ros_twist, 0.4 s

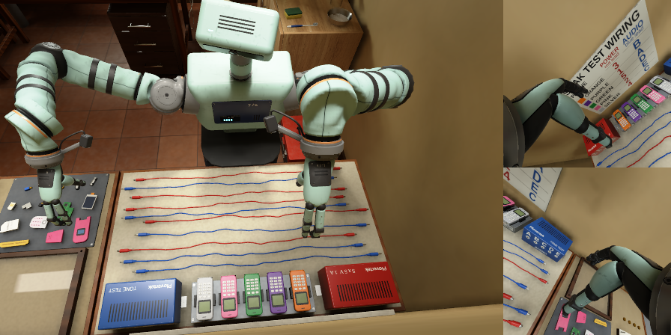R 437 -424 282, -2 5 -100, 99 -16 -3, 81, tips 13 -10 103, 20 89 104, 5 90 105. L 545 84 434, 0 0 -100, -100 0 0, 81, tips 13 10 103, 20 -89 104, 5 -90 105. Base. Camera 725 -45 892, -51 7 -86, 8 100 4

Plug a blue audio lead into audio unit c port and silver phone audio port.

right_twist: {linear: {x: 0.058, y: 0.151, z: -0.190}, angular: {x: -0.07, y: -0.03, z: 0.25}}
right_gripper: {position: 0.081}
right_thumb: {thumb_x: 0.000, thumb_y: 0.000, thumb_z: 0.000}
right_index: {index_x: 0.000, index_y: 0.000, index_z: 0.000}
right_middle: {middle_x: 0.000, middle_y: 0.000, middle_z: 0.000}
left_twist: {linear: {x: 0.001, y: 0.001, z: 0.000}, angular: {x: 0.00, y: 0.00, z: 0.00}}
left_gripper: {position: 0.081}
left_thumb: {thumb_x: 0.000, thumb_y: 0.000, thumb_z: 0.000}
left_index: {index_x: 0.000, index_y: 0.000, index_z: 0.000}
left_middle: {middle_x: 0.000, middle_y: 0.000, middle_z: 0.000}
cmd_vel: {linear: {x: 0.000, y: 0.000}, angular: {z: 0.000}}
